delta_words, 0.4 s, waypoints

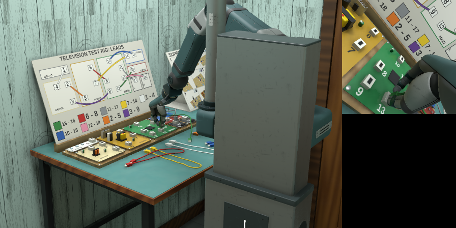R -43 641 1841, 11 99 13, -73 -1 68, 1, tips 15 36 125, 16 59 126, 7 45 62. Base. Camera 698, 0 31 95, 100 0 0

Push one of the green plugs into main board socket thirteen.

R down 4 away 2 tipaway 1 cw 1 tipleft 2 close 1t502514496i502486495m500500500 B500500500
